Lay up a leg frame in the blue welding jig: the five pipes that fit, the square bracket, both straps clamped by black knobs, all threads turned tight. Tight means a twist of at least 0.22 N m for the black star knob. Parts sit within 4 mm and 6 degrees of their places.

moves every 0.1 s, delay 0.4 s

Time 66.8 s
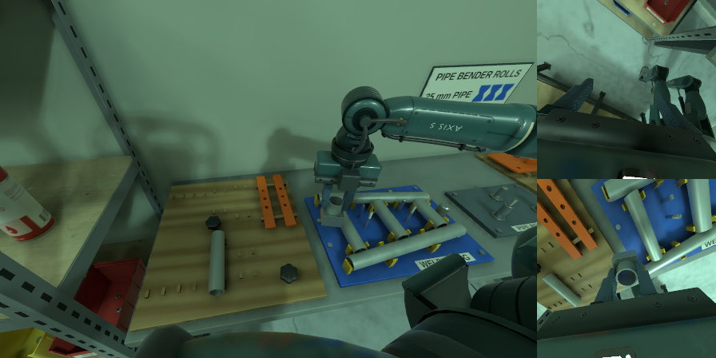C541 R539586328500600500599500490032e608535305 L386582223500600500588500548110e392549152 E476540

R553500512500494499500
R552500512500494499500e509511473
R552500512501494500500
R552500512501495500500
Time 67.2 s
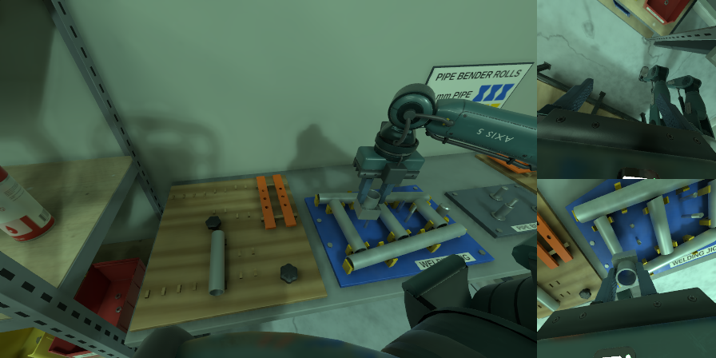C541 R561587333499600500600501497032e619540289 L387582223500600500588500548110e392549152 E476540

R553500512500495499500
R552500512500494499500
R552500512500494500500
R552501512500495500500e501502495
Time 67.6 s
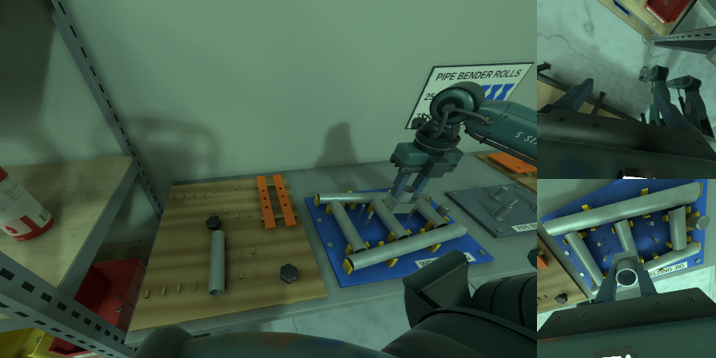C541 R583587338500600500600500505032e624544277 L387582223500600500588500548110e392549152 E476540

R548505511500496499500e500503499
R542508510
R532509508
R522507506501499500500
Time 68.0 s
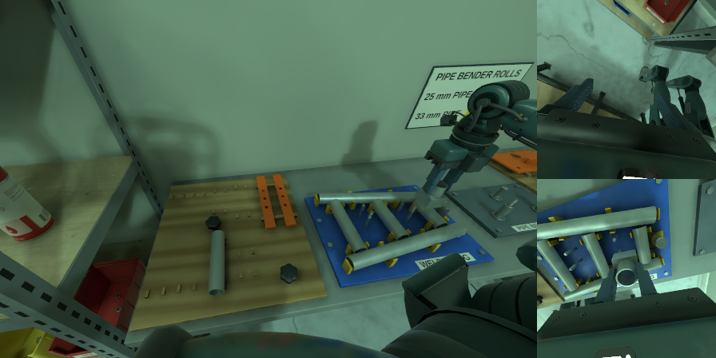C541 R605587343500600500599500513032e626545272 L386581223500600500588500548110e392549152 E476540

R511504503
hold
hold
hold
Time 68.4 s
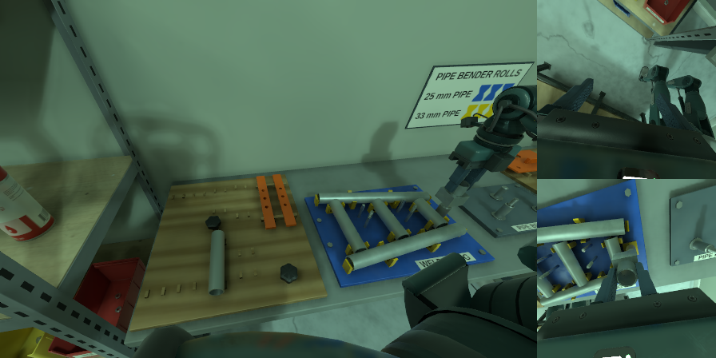C541 R621591347500600499599500515032e625545272 L386581223500600500588500548110e392549152 E476540

hold
R500504501
R500509501
R500511501
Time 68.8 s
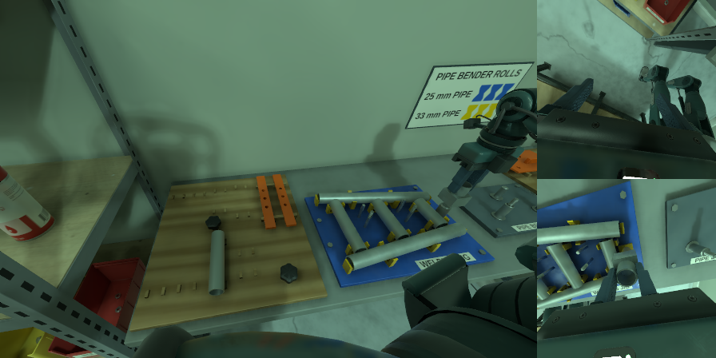C541 R623591347500600500599500516032e626545272 L386581223500600500588500548110e392549152 E476540

R500509500
R500508500
R500509500
R500511500
R499513499
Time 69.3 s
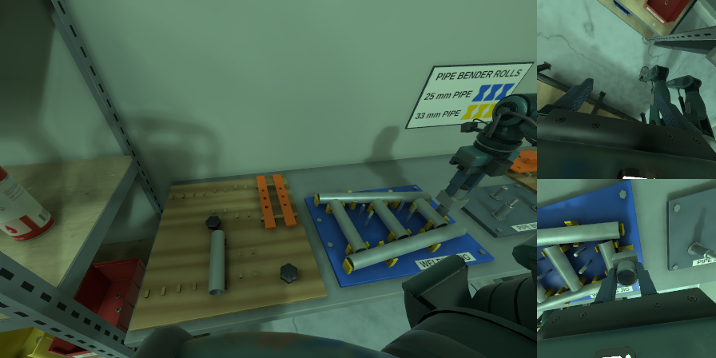C541 R623595347500600500599500516032e625545272 L386581223500600500588500548110e392549152 E476540

R499513500
R500514500
R500513500
R500512500
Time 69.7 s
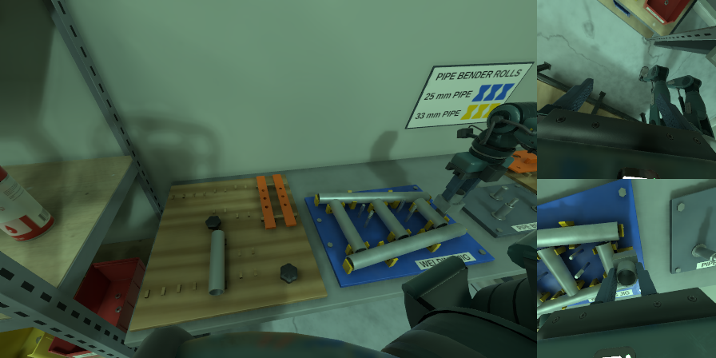C541 R623599347500600500599500516032e626545272 L386581223500600500588500548110e392549152 E476540

R500507499
R500502500
hold
hold
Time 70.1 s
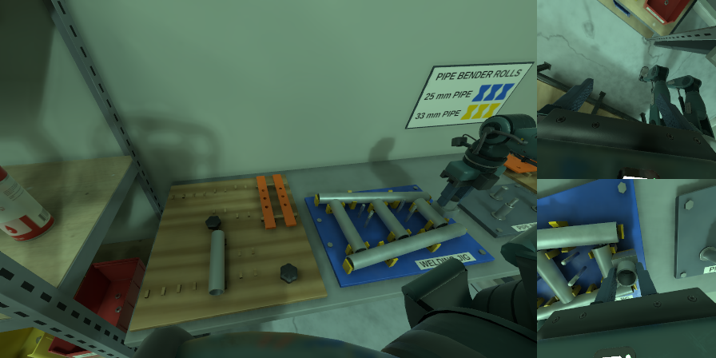C541 R623605347500600500599500516032e625544272 L386581223500600500588500548110e392549152 E476540

R500501499500500500511
Re500503499
R500501500
hold
R499494501
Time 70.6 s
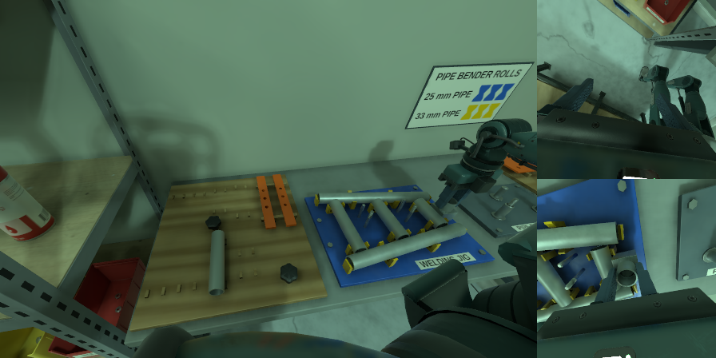C541 R623607348500600500599500516032e626544272 L387581223500600500588500548110e392549152 E476540

R498484501
R490476502
R477473503
R462478505
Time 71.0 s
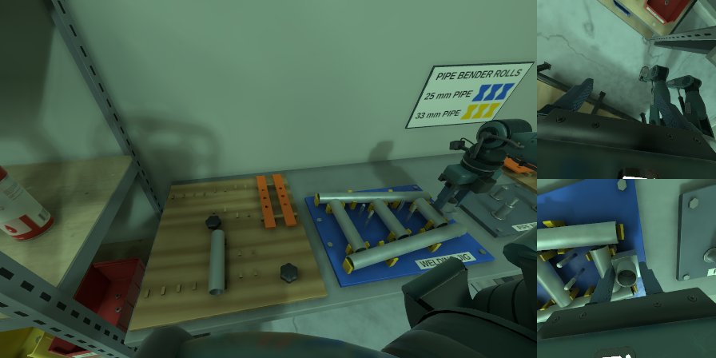C541 R623607347500600500599500516043e626545272 L387581223500600500588500548110e392549152 E476540

R451488507
R447497507
R445500508
R445501507
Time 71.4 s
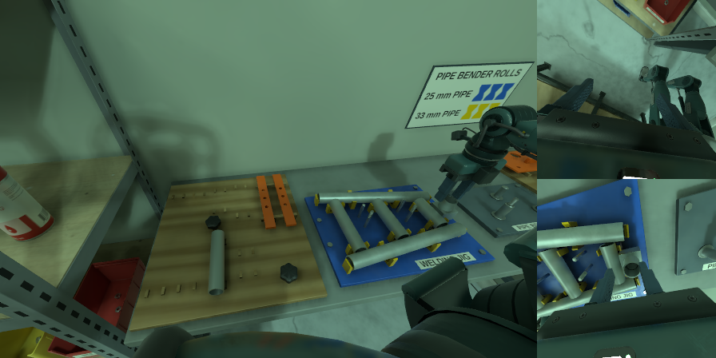C541 R619599348500600501599500516043e625544272 L386581223500600500588500548110e392549152 E476540

R445501507
R445500508
R446500508
R446500508499499500500e480490534
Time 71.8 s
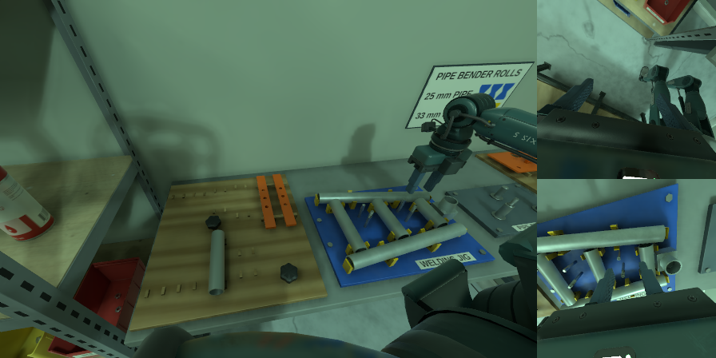C541 R598595351501600501599499516043e623542280 L386581223500600500588500548110e392549152 E476540

R446500508e477488534 Le500499501
R445500508e474489535
R446500508e472492533
R445500507e468492533
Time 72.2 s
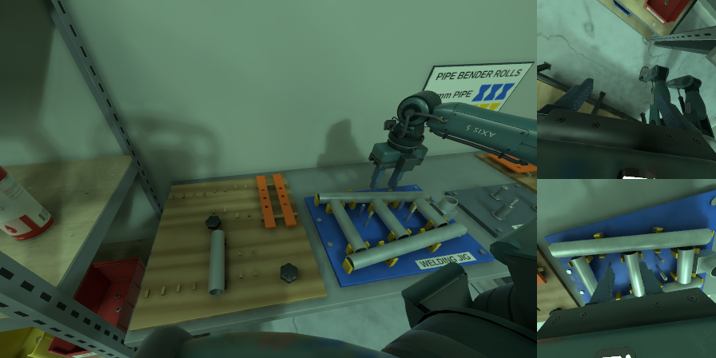C541 R575596354501600500599499516043e618540292 L387581223500600500588500548110e392549152 E476540

R446500508e466492531
R446501508
R446505508
R449509507
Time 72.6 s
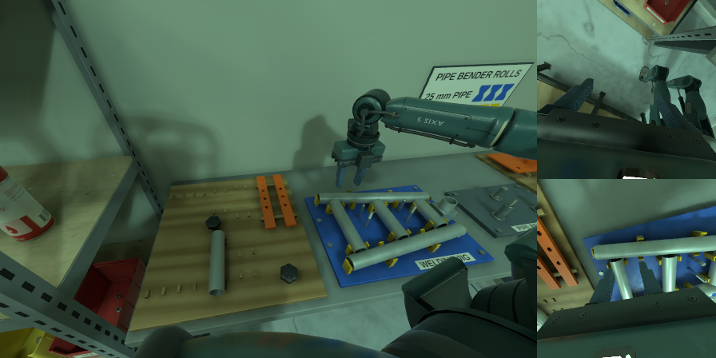C541 R552596358501600500599499517043e607536307 L387582223500600500588500548110e392549152 E476540

R453511507
R462512506
R472511504
R483508502
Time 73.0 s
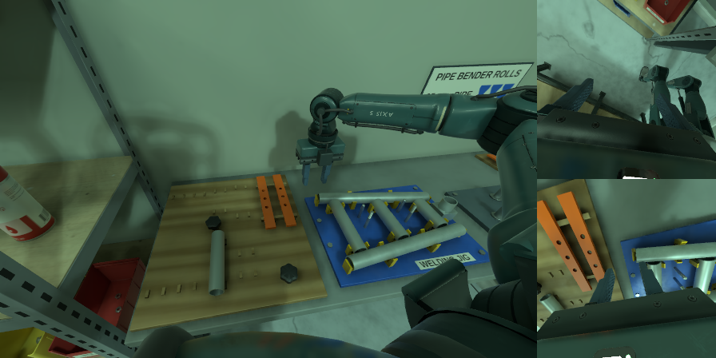C541 R529597361501600499599499517043e592534320 L386581223500600500588500548110e392549152 E476540

R492503501
hold
hold
hold
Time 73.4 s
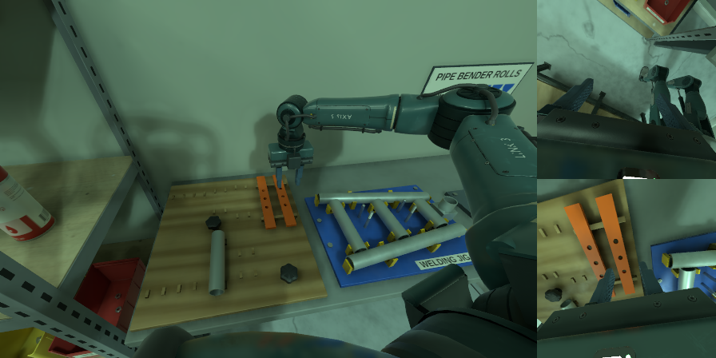C541 R513602363501600499599499517043e578535327 L387582223500600500588500548110e392549152 E476540

hold
hold
R501500500
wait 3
R500509501
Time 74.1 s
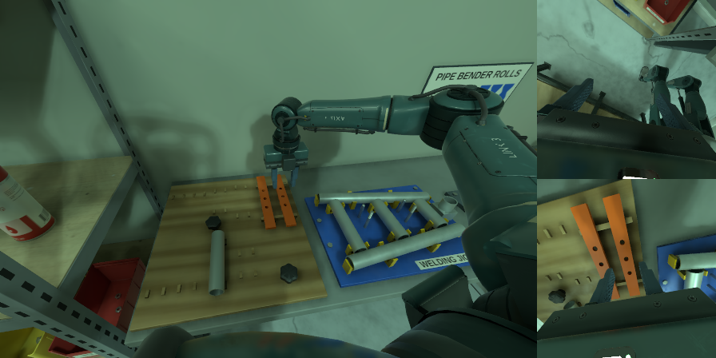C541 R511602363500600500599500517043e576535327 L387582223500600500588500548110e392549152 E476540

R500519502
R499526501
R499527500e497509501
R500524500500501501500e497506501
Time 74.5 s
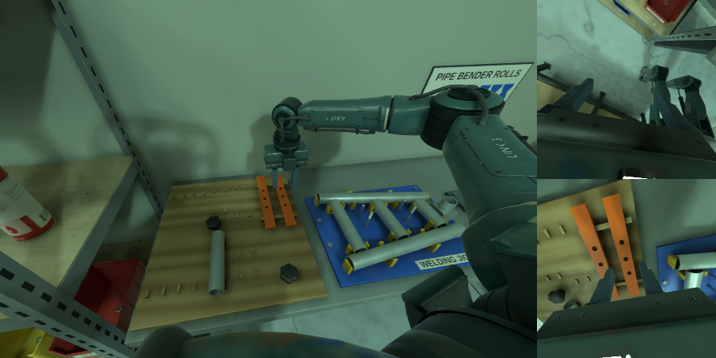C541 R511603363500600500599500517043e576535327 L387582223500600500588500548110e392549152 E476540

R500519501
R500511500
hold
R500500500
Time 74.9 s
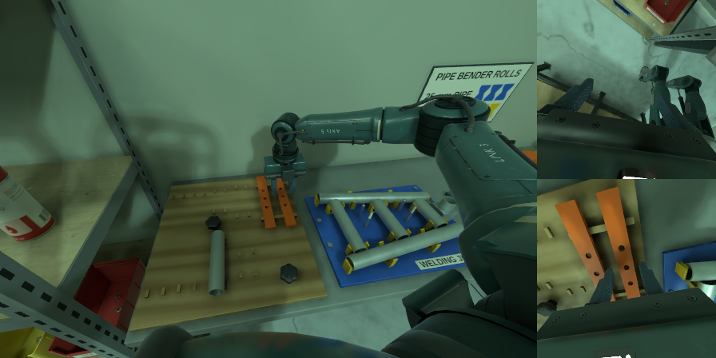C541 R511613364500600499599500517043e575539328 L387581223500600500588500548110e392549152 E476540

R500500500500500500475
hold
hold
hold
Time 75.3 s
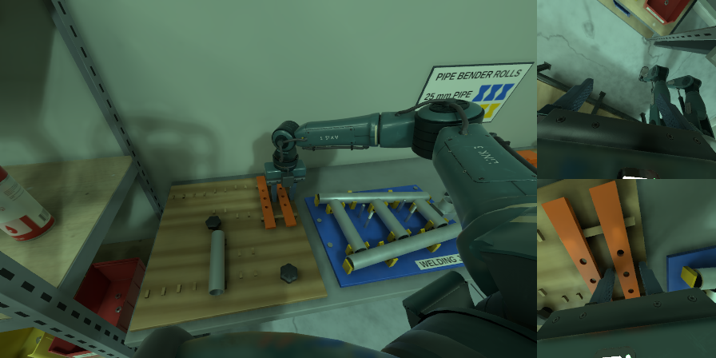C541 R511617364500600499599500516043e574541328 L387581223500600500588500548110e392549152 E476540

hold
hold
R500498500
R500493500
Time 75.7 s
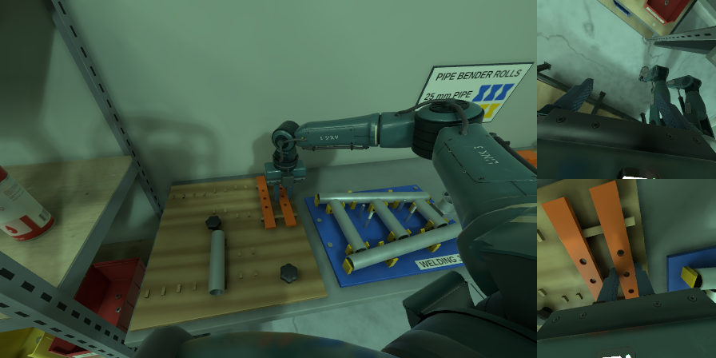C541 R511617364500600499599500516028e574541328 L387581223500600500588500548110e392549152 E476540

R500485500
R500477500
R500474500
R500476500
R499482500
R499490500
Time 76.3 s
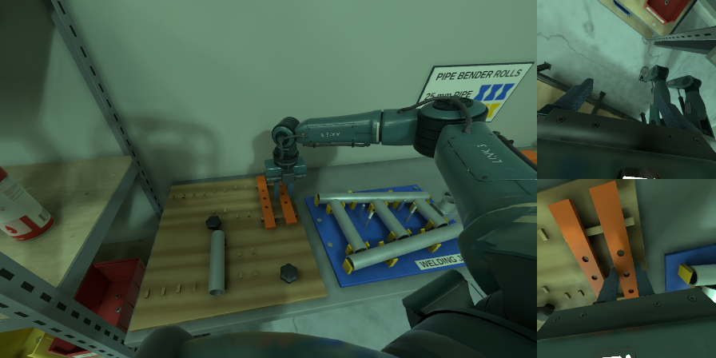C541 R511613364500600499599500516027e574540328 L387581223500600500588500548110e392549152 E476540

hold
R500499500
hold
R501498500
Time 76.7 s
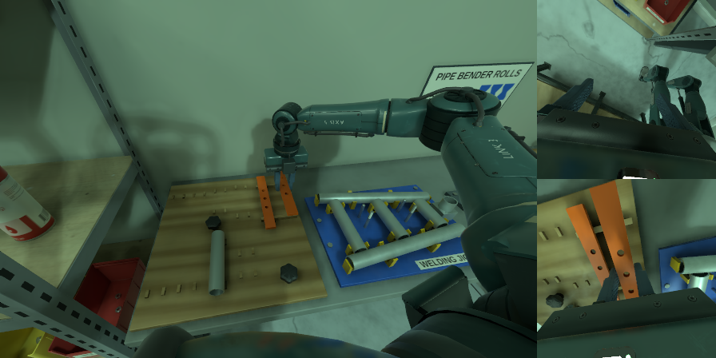C541 R511605364500600499599500516027e576536328 L387581223500600500588500548110e392549152 E476540

R506491499
R513484497
R523479494
R534479492
R543486489
R548495488
